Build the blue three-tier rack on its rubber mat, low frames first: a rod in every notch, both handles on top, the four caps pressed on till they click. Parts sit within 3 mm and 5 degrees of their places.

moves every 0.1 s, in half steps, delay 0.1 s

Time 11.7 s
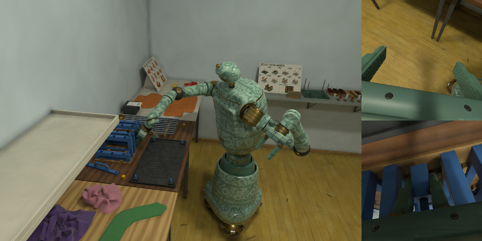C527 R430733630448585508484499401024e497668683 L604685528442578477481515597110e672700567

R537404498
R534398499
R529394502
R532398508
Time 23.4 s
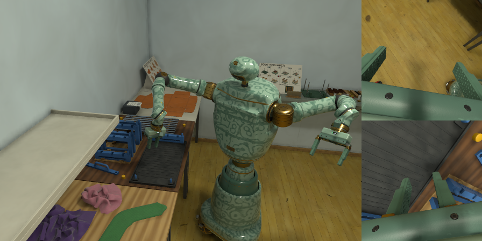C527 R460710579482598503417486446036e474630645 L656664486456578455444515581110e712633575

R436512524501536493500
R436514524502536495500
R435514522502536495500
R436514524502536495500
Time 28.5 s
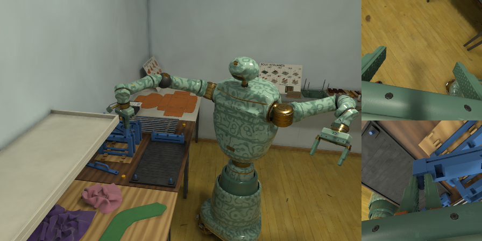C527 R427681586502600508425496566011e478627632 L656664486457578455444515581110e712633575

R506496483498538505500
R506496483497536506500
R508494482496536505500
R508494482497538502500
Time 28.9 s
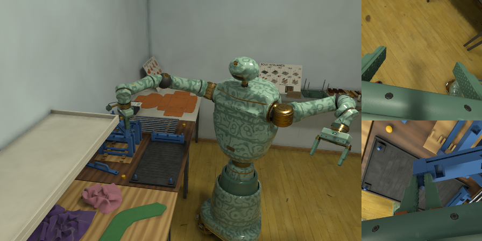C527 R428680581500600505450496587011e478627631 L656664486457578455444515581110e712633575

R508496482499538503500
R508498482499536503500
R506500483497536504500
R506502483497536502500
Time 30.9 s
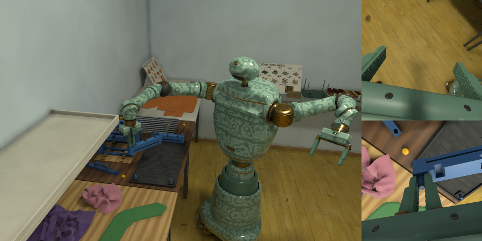C527 R436698562499600493576505564011e477639625 L656664486456578455444515581110e712633575

R509526483496536497500
R507526484496538497500
R509526483496538497500
R508526482496536497500
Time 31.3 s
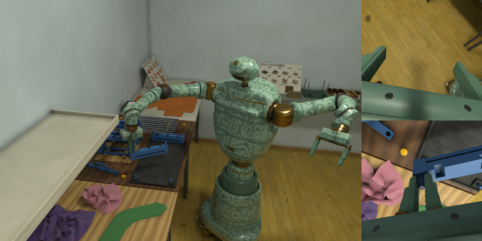C527 R437704558498600491591506540011e477642624 L656664486456578455444515581110e712633575

R508526482497536495500
R509528483497538495500
R507528484495536496500
R507530484495534496500
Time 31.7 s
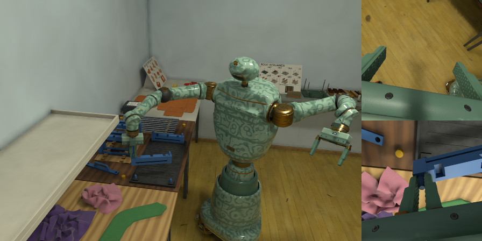C527 R439710554498599489599503513011e478646621 L656664486457578455444515581110e712633575

R508532486495532496500
R507532487498526497500
R504528491499518498500
R504522495499510498500
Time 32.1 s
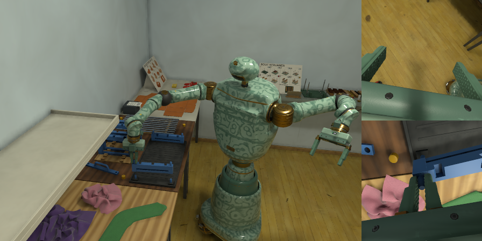C527 R440718550498599487599501488011e479652618 L656664486457578455444515581110e712633575

R503514498499504498500
R503506501499502498500
hold
hold
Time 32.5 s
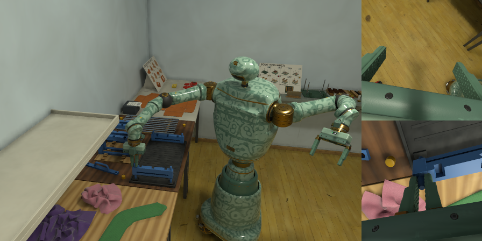C527 R440721550498599486599500484011e479653618 L656664486456578455444515581110e712633575

hold
R500502500499502498500
R500506500
R502512499499502498500
R502518499499502498500
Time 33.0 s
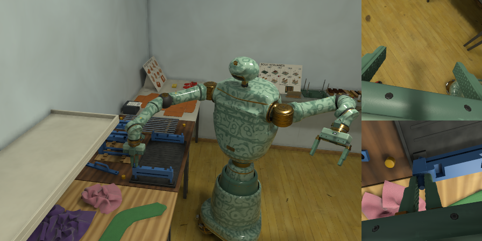C527 R440722550498599486599500483011e479654618 L656664486456578455444515581110e712633575

R501524502
R501526502
R501520502
R501514502
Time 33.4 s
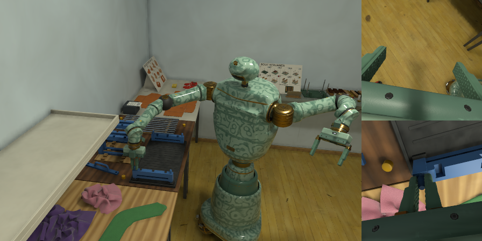C527 R440727550498599485598499482011e480657617 L656664486456578455444515581110e712633575

hold
hold
hold
R501500502500500500525
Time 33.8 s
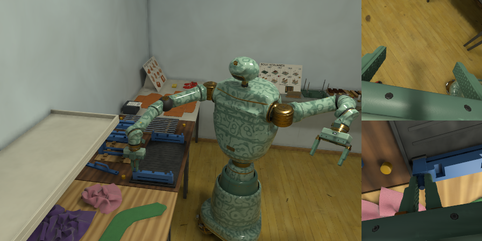C527 R440729550498599485598499482011e480658616 L656664486456578455444515581110e712633575

hold
hold
hold
R500492500
R499480503
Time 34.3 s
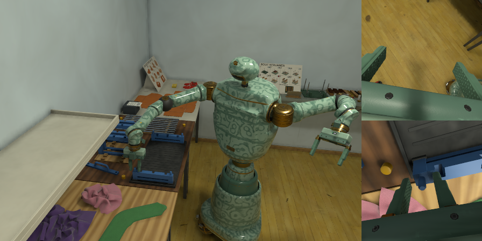C527 R440729550498599485598499482036e480658617 L656664486456578455444515581110e712633575

R500462509
R502444515
R501436527503496501500
R503436546503490501500
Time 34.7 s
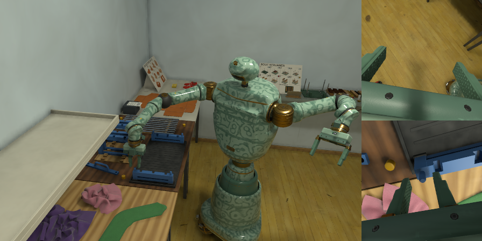C527 R440722551498599485598499482036e478653620 L656664486456578455444515581110e712633575

R504442569503484501500e475466583
R504456589503478501500e477472599
R503468601504474503500
R506472609504474503500
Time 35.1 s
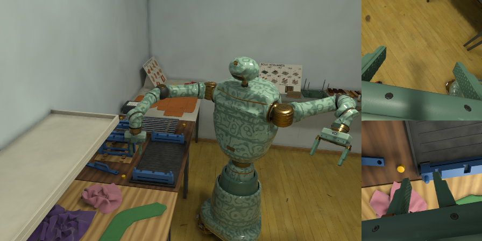C527 R441709567498599487600502495036e472644643 L656664486456578455444515582110e712633574

R508474610503474501500
R506476611503472501500
R505478612505472502500
R506478611504474500500
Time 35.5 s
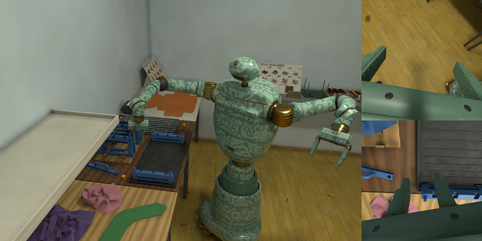C527 R442704588497599487599504513036e473641660 L656664486456578455444515582110e712633575

R506478611504472500500
R506480611504472500500
R505482612505472502500
R506486613505472502500
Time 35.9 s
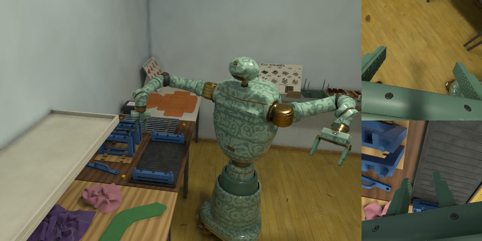C527 R443699611498599489595505532036e478642680 L656664486456578455444515581110e712633575

R506488613503472501500
R505490612503474501500
R505492612505472502500
R505494612505472502500
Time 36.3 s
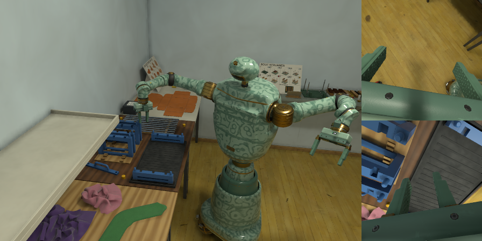C527 R444697635499600491586506550036e487648698 L656664486456578455444515582110e712633575

R506500613504472500500
R505508612504474500500
R505520607505474502500e553534542
R505532607505474502500e554530539
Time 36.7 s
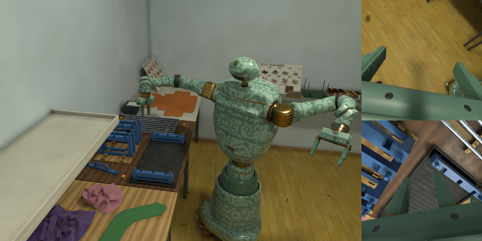C527 R445697658499600493574506567036e498655710 L656664486456578455444515581110e712633575

R505542605504474500500e553526534
R504546603504474500500e548520528
R504546603503476501500
R506546602503476501500
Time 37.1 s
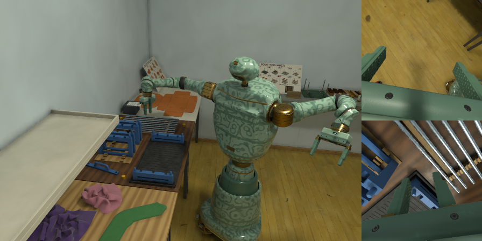C527 R446705680499600495560504580036e509661718 L656664486456578455444515581110e712633575

R506546602503476501500
R503546601503476501500
R503546601503476501500e526506511
R503546601505474502500e520508507
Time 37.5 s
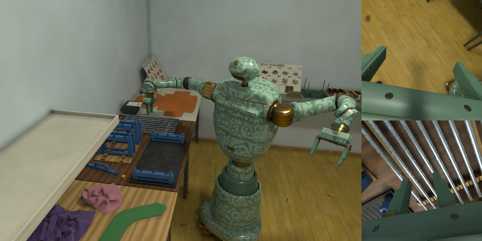C527 R447715702500600496544504590036e518662722 L656664486456578455444515581110e712633575

R506546602505474502500e516510505
R504546598503476501500e504512500
R502546590503478501500
R502542574503482501500
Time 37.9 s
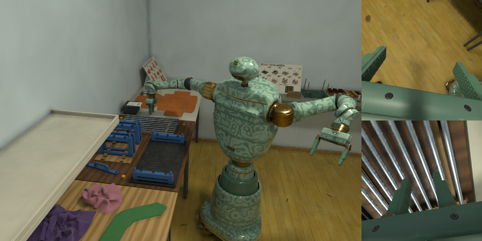C527 R448725724500600498527502596036e520664723 L656664486456578455444515581110e712633575

R502534554503488501500
R501526534503492501500
R498516517
R498506505
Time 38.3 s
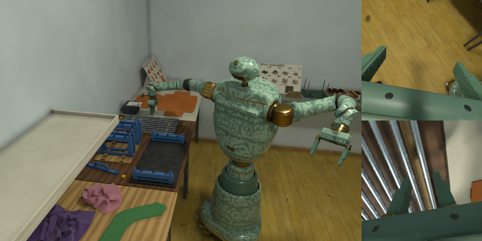C527 R449733736500600499517501599036e519665721 L656664486456578455444515581110e712633575

hold
hold
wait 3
R499500498
hold
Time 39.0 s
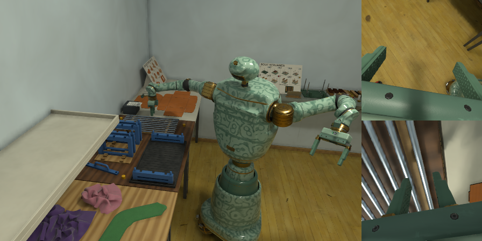C527 R449734737500600500516500599036e518666721 L656664486456578455444515581110e712633575

hold
R500500500
hold
R500500500500500500483
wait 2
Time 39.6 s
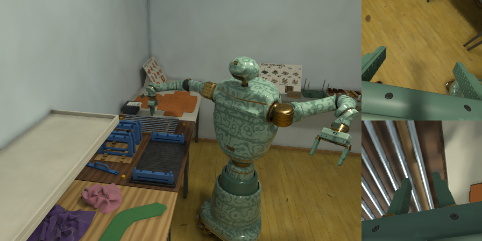C527 R449734736500600500516500599021e518666721 L656664486456578455444515581110e712633575

hold
R500500500
R501508502
R501516502
R501526502
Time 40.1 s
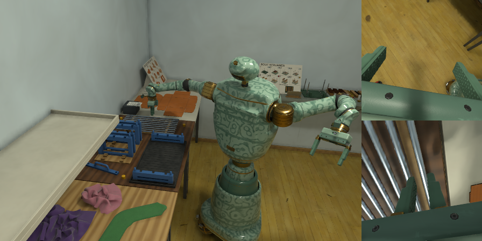C527 R449736737500600500516500599019e518666721 L656664486456578455444515581110e712633575

R501534502498500501500
R501530502
R501522502
R500510500
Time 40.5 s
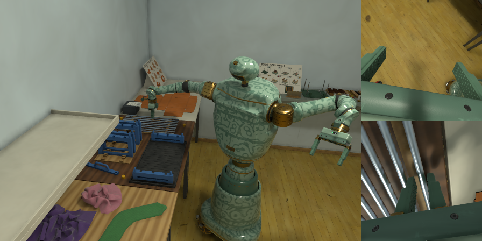C527 R449742737500600499516501599019e517669720 L656664486456578455444515581110e712633575

hold
hold
R501500502500500500481
hold
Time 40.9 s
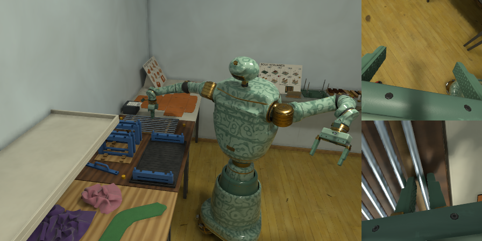C527 R449743737499600499516501599019e517669720 L656664486456578455444515581110e712633575

hold
hold
R500496500
R500486500e504500503
R501474497e507496505
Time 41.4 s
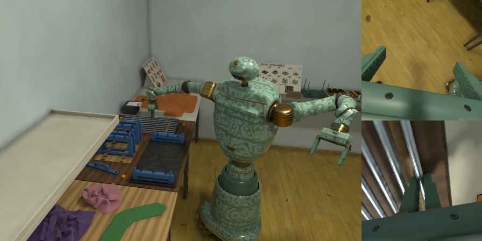C527 R449743737500600499516501599010e517669720 L656664486456578455444515581110e712633575

R504460486500496500500
R509446475501492497500
R513436458501486497500
R518432442498482497500
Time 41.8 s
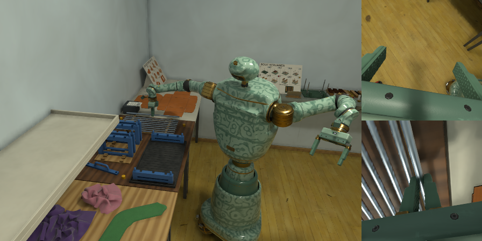C527 R449735735500600500513500599010e520666722 L656664486457578455444516581110e712633575

R522434428498478497500e524478514
R524436420497476495500
R526438415497474495500
R526438415497472495500
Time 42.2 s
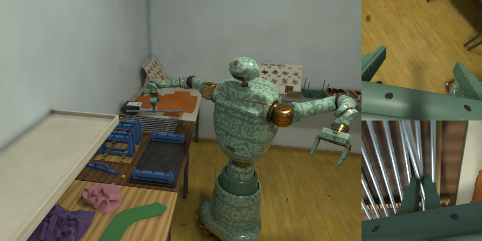C527 R454719718502600499496501600010e526659725 L656664486457578455444516581110e712633575

R526440415497472495500e498480501
R526440415497474495500
R525440413497474495500
R525440413497472495500
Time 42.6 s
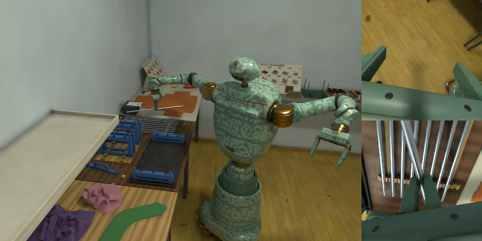C527 R459707702504600499478502598010e526655726 L656664486457578455444516581110e712634575

R527446412497472495500
R527452409495472496500e468490488
R527462405495470496500e458496482
R528474402495470496500e455502481
